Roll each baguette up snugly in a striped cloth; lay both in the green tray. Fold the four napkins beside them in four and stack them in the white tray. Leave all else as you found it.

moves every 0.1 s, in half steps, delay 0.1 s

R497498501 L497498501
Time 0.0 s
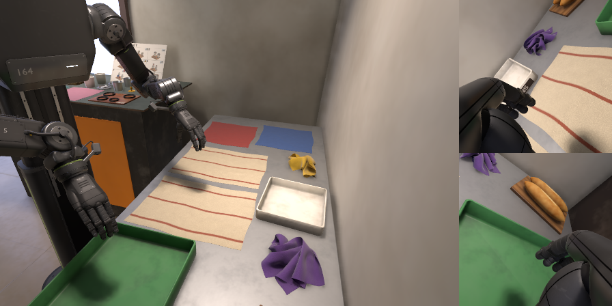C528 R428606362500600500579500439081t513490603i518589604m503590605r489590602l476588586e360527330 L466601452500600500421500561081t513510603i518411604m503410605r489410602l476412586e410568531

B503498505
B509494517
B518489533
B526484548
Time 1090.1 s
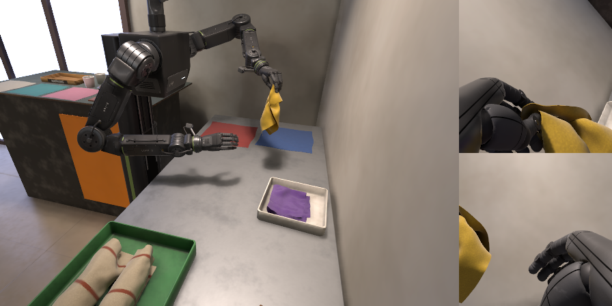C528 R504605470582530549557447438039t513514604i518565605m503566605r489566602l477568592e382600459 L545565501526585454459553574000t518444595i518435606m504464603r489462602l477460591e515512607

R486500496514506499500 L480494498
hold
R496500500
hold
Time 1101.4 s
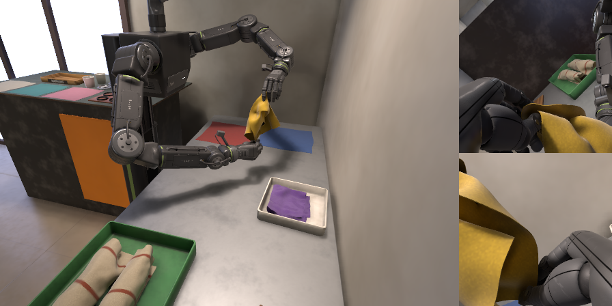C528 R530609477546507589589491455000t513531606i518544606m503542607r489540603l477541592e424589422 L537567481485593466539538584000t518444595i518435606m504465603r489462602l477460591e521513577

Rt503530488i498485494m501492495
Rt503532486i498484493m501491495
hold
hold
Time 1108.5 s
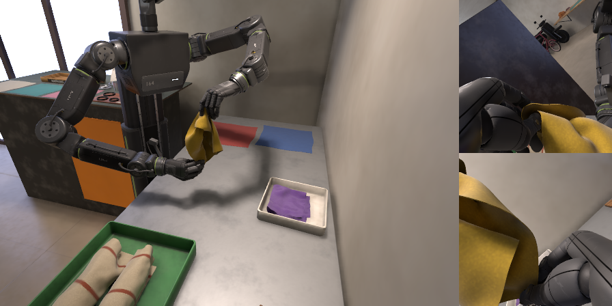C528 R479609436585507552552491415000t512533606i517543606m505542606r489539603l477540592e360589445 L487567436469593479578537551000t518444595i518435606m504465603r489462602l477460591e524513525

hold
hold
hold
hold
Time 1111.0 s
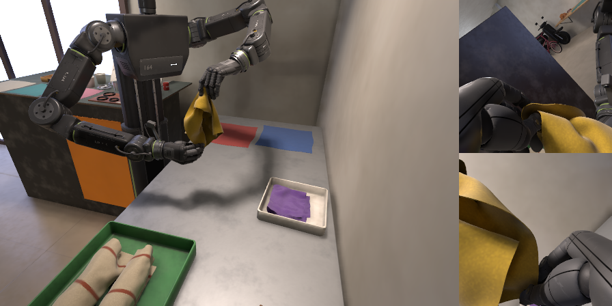C528 R479594436585507552552491415000t512533606i517543606m505542606r489539603l477540592e360574445 L487552436469593479578537551000t518444595i518435606m504465603r489462602l477460591e524497525

R498498499497500501500 L501500503500498500500
R498494496495500504500 L502502504500496500500
R494492490489502507500 L507504504499490502500
R492488486484502511500 L510508506499486502500
R491484481479504516500 L514512508499482502500
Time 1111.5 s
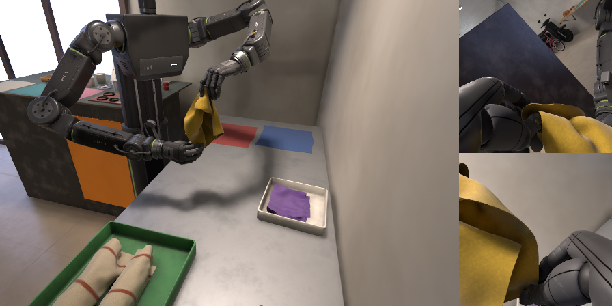C528 R478594435585511551552489415000t512533606i517543606m505542606r489539603l477540592e359573445 L488552436469593478576538553000t518444595i518435606m504465603r489462602l477460591e524498526

R489478475475504518500 L518516508499478502500
R488476470472506520500 L521518508496474502500
R486474469468506523500 L523520509496472502500
R487474471466508522500 L525520508496470502500
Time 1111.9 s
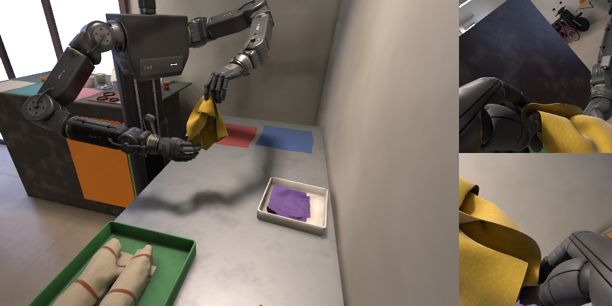C528 R477591430584527546551483416000t512533606i517543606m505542606r489539603l477540592e357572444 L491555436471592473568539562000t518444595i518435606m504465603r489462602l477460591e527498529

R486472473466508522500 L524520507499470502500
R485470477466508522500 L525520505499468502500
R484468479466510522500 L523522504497468501500
R485466482467512520500 L524522503496466502500
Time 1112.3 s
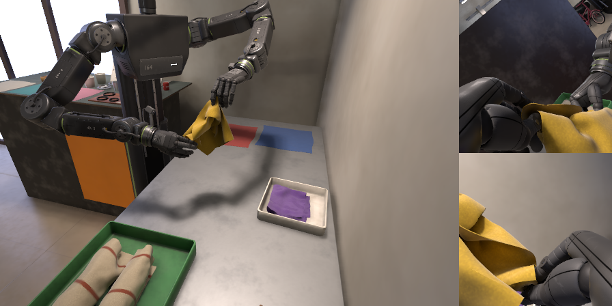C528 R474587425581546535551473418000t512533606i517543606m505542606r489539603l477540592e354571446 L495559437475591467555541573000t518444595i518435606m504465603r489462602l477460591e530499534

R485466486467512520500 L524522503496466502500
R485466486466512519500 L525520501497466501500
R486466489466514519500 L525520501497466501500
R486466492467514517500 L523520500497466501500
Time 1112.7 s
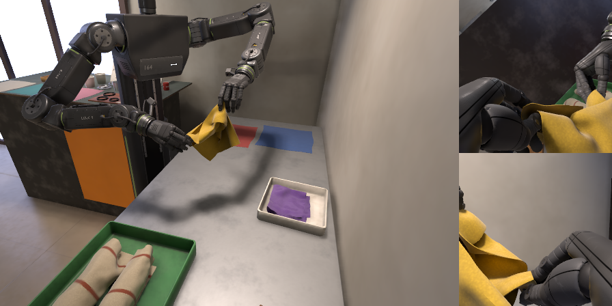C528 R472582421577561519549464421000t512533606i517543606m505542606r489539603l477540592e353573448 L500563436482590462539543581000t518444595i518435606m504465603r489462602l477460591e532502537

R489468496468516518500 L521518501497466501500
R490470497468516518500 L517518498497468501500
R493472500468518518500 L517516498497468501500
R495474501468520516500 L516514496496468500500
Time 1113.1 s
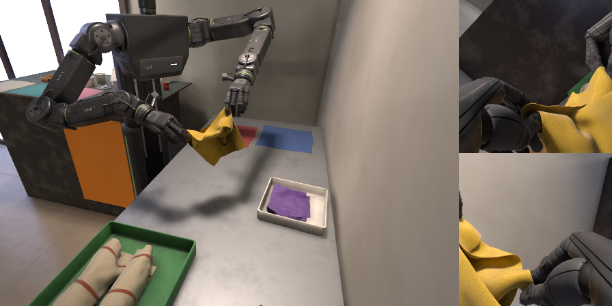C528 R470578419571571500546454424000t512533606i517543606m505542606r489539603l477540592e355575449 L503566436489590457523544587000t518444595i518435606m504465603r489462602l477460591e533505539

R497474505468520516500 L516514496496470500500
R499476506469520517500 L514514496496472500500
R498476508472520516500 L514512496497472501500
R499480506476518514500 L511510497497476501500
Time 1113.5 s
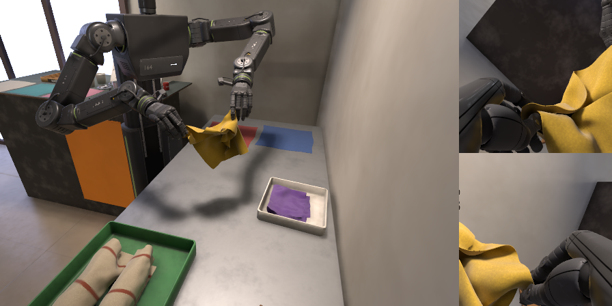C528 R469574419562575479543445428000t512533606i517543606m505542606r489539603l477540592e359579451 L507569434496589454507546589000t518444595i518435606m504465603r489462602l477460591e534509539

R497482505480514511500 L508508498498480499500
R498486503483510509500 L505506499498484499500
R498490503488506505500 L503504499
R498496503494504503500 L502502501498494499500
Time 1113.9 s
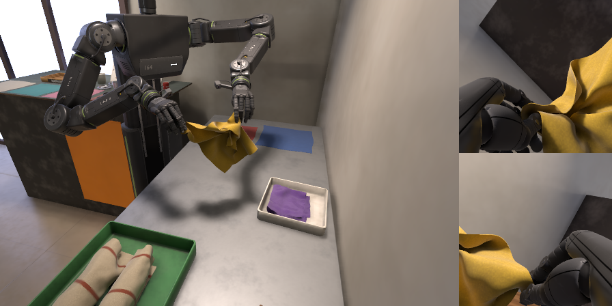C528 R468571419555576466541439432000t512533606i517543606m505542606r489539603l477540592e364582453 L508570434502588453497547588000t518444595i518435606m504465603r489462602l477460591e534511538

hold
R499498502
hold
L499498502
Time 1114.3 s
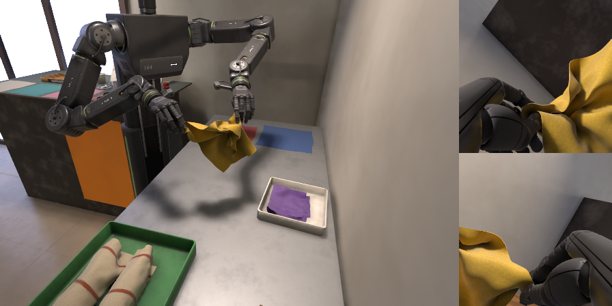C528 R468571419554576464541439432000t512533606i517543606m505542606r489539603l477540592e365582453 L509571434503588453496547588000t518444595i518435606m504465603r489462602l477460591e534512538

hold
hold
hold
hold
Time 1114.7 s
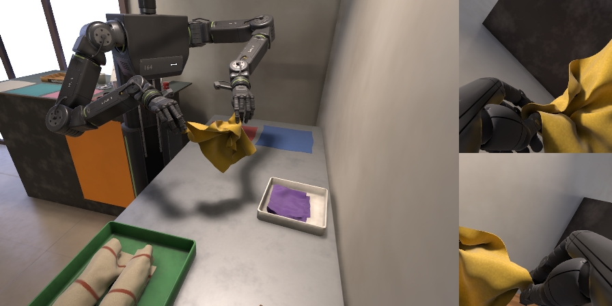C528 R468571419554576464541439432000t512533606i517543606m505542606r489539603l477540592e365582453 L509571434503588453496547588000t518444595i518435606m504465603r489462602l477460591e534512538

hold
hold
hold
hold
hold
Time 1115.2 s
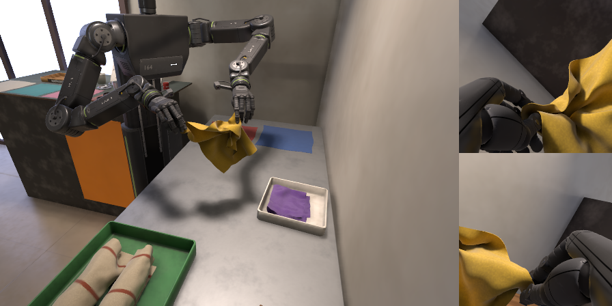C528 R468571419554576464541439432000t512533606i517543606m505542606r489539603l477540592e365582453 L509571434503588453496547588000t518444595i518435606m504465603r489462602l477460591e534512538

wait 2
Li500503500
R497500501
Li500503500
Li500503500
hold
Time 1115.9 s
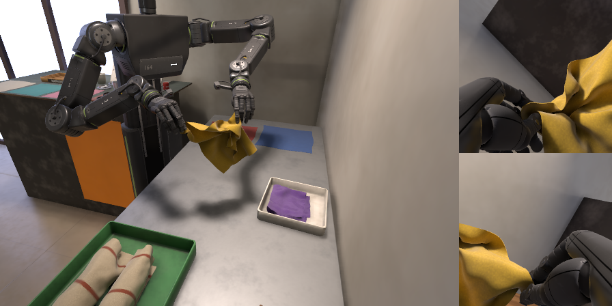C528 R468571419554576464541439432000t512533606i517543606m505542606r489539603l477540592e365582453 L509571434503588453496547588000t518444595i518434606m504465603r489462602l477460591e534512538

Li500503500
hold
hold
hold
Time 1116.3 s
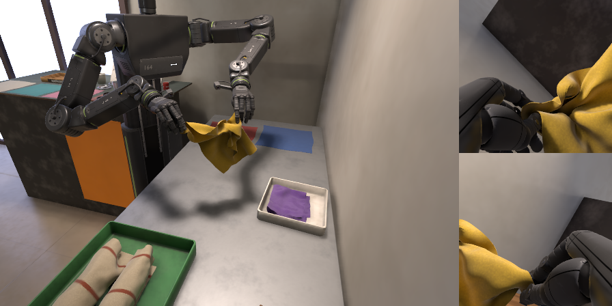C528 R468571419554576464541439432000t512533606i517543606m505542606r489539603l477540592e365582453 L509571433503588453496547588000t518444595i518434606m504465603r489462602l477460591e534512538

hold
L499500502
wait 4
R496498502
R495498501
R491498499
R488498497e486490492
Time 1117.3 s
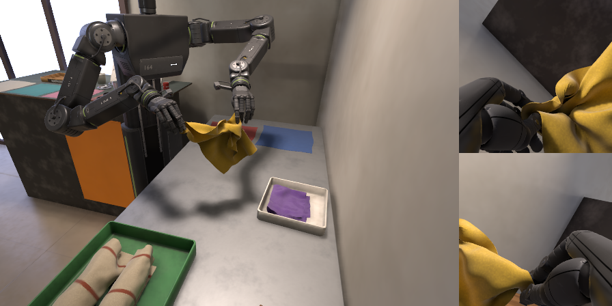C528 R468571418554576464541439432000t512533606i517543606m505542606r489539603l477540592e364582453 L509571433503588453496547588000t518444595i518434606m504465603r489462602l477460591e534512538

R485498498
R485498498
R487498499
R489498498
